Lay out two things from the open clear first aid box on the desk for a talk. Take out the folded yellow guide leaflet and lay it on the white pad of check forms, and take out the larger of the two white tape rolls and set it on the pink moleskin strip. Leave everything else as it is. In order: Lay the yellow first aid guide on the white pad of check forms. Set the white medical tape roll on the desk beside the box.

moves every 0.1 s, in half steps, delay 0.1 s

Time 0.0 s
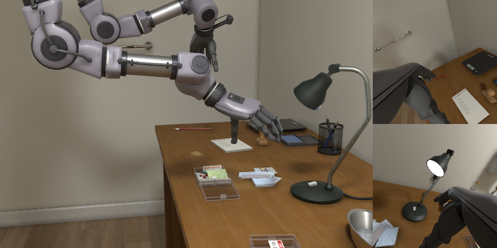C514 R542571500532593515589475463096t515488623i526605624m505606625r484606622l460602603e430510471 L519538610519598500524496403096t515512623i526395624m505394625r484394622l460398603e434503584

hold
Lm500502500
Lm500519499r501511501l500502501
Lm500544485r504542494l505524507
Lm500555462r505563467l511553495
Li500501500m500542456r504551447l512561467
Lm500518468r501523457l507539453
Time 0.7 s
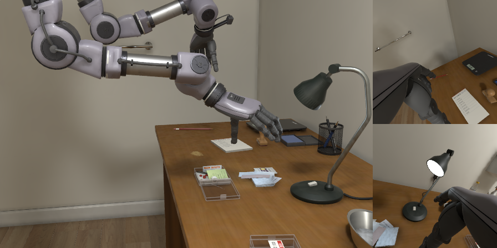C514 R542571500532593515589475463096t515488623i526605624m505606625r484606622l460602603e430510471 L519538610519598500524496403076t515512623i526395624m505447600r489449603l469439606e434503584

Lr500504479l502511465
Li500499500m500501494r500501493l499498485
Li500501501m500500496r500500495l500499494
R490488493500500496500 L496502498503504493500t500497501i499508501
R475470482502500487500 L490504498511512481500t500493501i499512501
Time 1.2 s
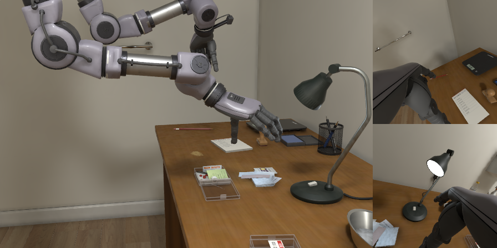C514 R542570500533593515589474463096t515488623i526605624m505606625r484606622l460602603e430510471 L519538610519598500523496403071t515512623i526396625m505456575r489460567l473462561e434503584

R459456470503500479500 L482508496515518474500t500490501i499512500r500500499
R451444464504500473500 L482508496515520472500t500489501i499511500
R449438463505500471500 L484508497517520473500t500489500i500505500
R448434460505500471500 L484508497519522474500t500490500i500505500
R448438460505500471500 L484510497518524475500t500495500i500506500m500500499l500500499
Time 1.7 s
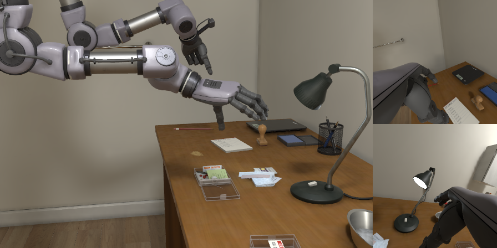C514 R531555491552583518582457462096t515488623i526605624m505606625r484606622l460602603e411512465 L516540610543590509506507400048t515497625i524413626m505456575r489460566l473463560e416509582

R448434460505500471500 L485508499517526477500t500484500i498519498m500500497r500500498l500500498
R450438461504500473500 L483508499518526480500t500499500i500501500m500501500r500499500l500499500
R455442463504500473500 L483508499520526481500t500501500m500500501r500500501l500500501
R461452470505500476500 L483510499519528483500i501490501r500500501l500500501
R469460477503500479500 L485508499518530484500
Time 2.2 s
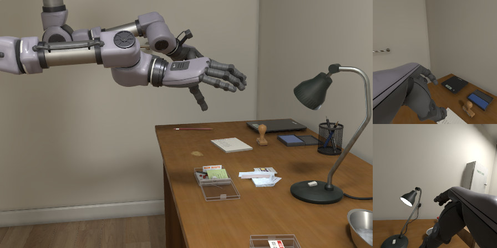C514 R518538481571567521569439460096t515488623i526605624m505606625r484606622l460602603e390509456 L512542609562578510485525404039t515491625i524418626m505457574r489460566l473462560e397511582

R481474484502500487500 L488504501514522489500
R494490495
L503500499
hold
R500500500
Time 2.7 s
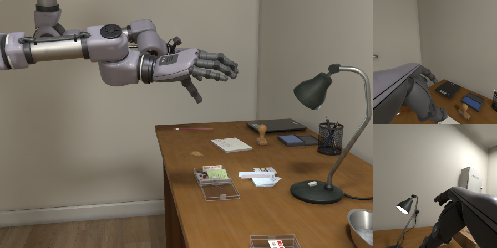C514 R515533478576561522564435459096t515488623i526605624m505606625r484606622l460602603e384507455 L511542609568573508475534409041t515492625i524415626m505456575r489460566l473462560e389510585

B500498495
B499492482
B497484466
B495476451
B494472441
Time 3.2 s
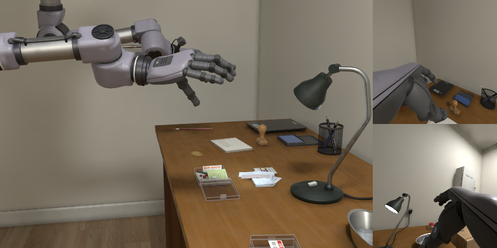C514 R512533465577561516561435454096t515488623i526605624m505606625r484606622l460602603e381507452 L518542596568573503468534411041t515492625i524415626m505456575r489460566l473462560e393510582

B494470434
B494471436
B494473441
B495477452
B497485467
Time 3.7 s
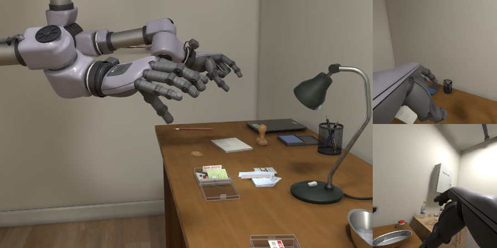C514 R496533423579561498549435442096t515488623i526605624m505606625r484606622l460602603e366507441 L532542549567573488449534421041t515492625i524415626m505456575r489460566l473462560e408510565

B499493483
hold
hold
hold
hold
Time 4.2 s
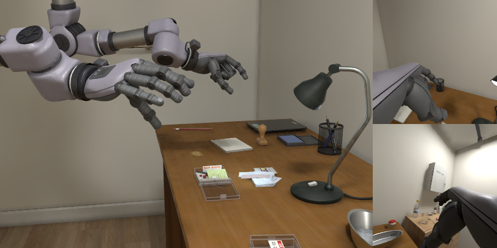C514 R492533417579561494546435440096t515488623i526605624m505606625r484606622l460602603e361507440 L533542541566573485445534424041t515492625i524415626m505456575r489460566l473462560e411510560

hold
R500504500 L500504500
R500514500e500514500 L500514500e500514500
R500526500e500530498 L500526500e500530500
R500538500e500540500 L500538500e500540500
R500548500e502542502 L500548500e500542498
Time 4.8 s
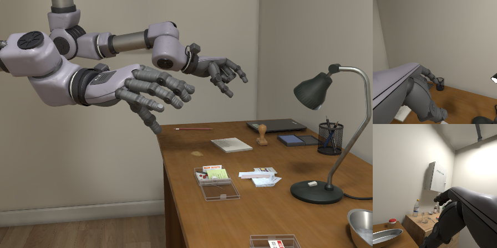C514 R492537417579561494546435440096t515488623i526605624m505606625r484606622l460602603e361510440 L533546541566573485445534424041t515492625i524415626m505456575r489460566l473462560e411513560

R500554500e502542504 L500554500e500544496
R500548500e502542502 L500548500e500542498
R500542500e500540500 L500540500e500540500
R500540500e500540500 L500540500e500540500
R500538500e498540500 L500538500e500540500
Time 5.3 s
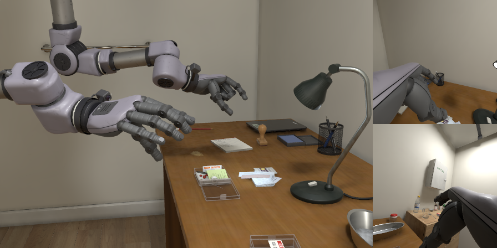C514 R492549417579561494546435440096t515488623i526605624m505606625r484606622l460602603e362521440 L533558540566573485445534424041t515492625i524415626m505456575r489460566l473462560e411525559

R500538500e498540500 L500538500e500540500
R500540500e498540500 L500538500e500540500
R498544500e500542500 L500544500e500542500
R500540500e498542500 L500542500e500542500
R500538500e500540500 L500538500e500540500
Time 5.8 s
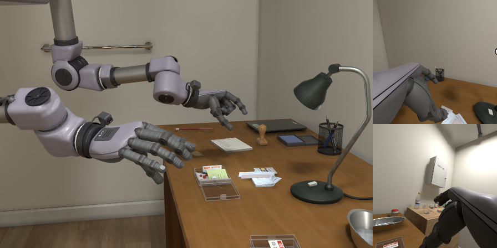C514 R492561417579561494546435440096t515488623i526605624m505606625r484606622l460602603e362533440 L533570540566573485445534424041t515492625i524415626m505456575r489460566l473462560e411536559

R500538500e500538500 L500538500e500538500
R500540500e500538500 L500538500e500538500
R500536500e500538498 L500536500e500538502
R500526500e496538496 L500526500e500538504
R500514500e496526496 L500514500e500526504
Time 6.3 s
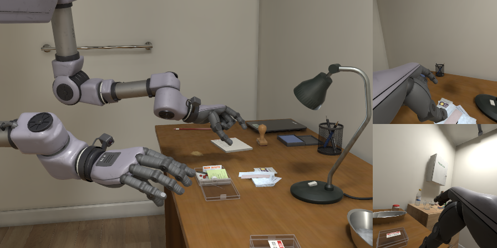C514 R492572417579561494546435440096t515488623i526605624m505606625r484606622l460602603e362544440 L533581540566573484445534424041t515492625i524415626m505456575r489460566l473462560e411547559

hold
hold
hold
hold
hold
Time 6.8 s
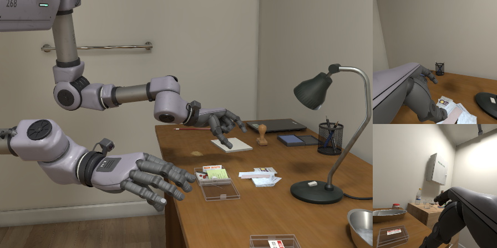C514 R492573417579561494546435440096t515488623i526605624m505606625r484606622l460602603e361547440 L533582540566573485445534424041t515492625i524415626m505456575r489460566l473462560e411550560

L496502502505512494500t500498500i500502500
L490504503511522489500t500494500i500506500
L487508507513526487500t500491500i499509500
L490508505511528489500t500491500i499511500
L490506503511528491500t500492500i499511500
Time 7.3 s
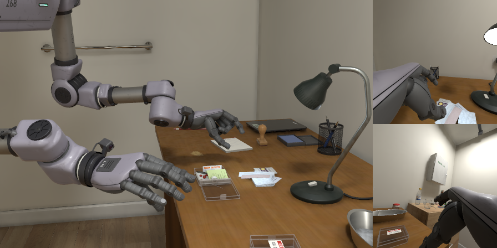C514 R492573417579561494546435440096t515488623i526605624m505606625r484606622l460602603e361547439 L532583541569569479437544436031t515486625i523422626m505456575r489460566l473462560e407549565

L490504505511530489500t500492500i499511500
L490506505511530491500t500491500i499511500
L490506505511530491500t500490500i500507500
L491504505511528491500
L491504505509528493500t500495499i499507498m500500499r500500499l500500499
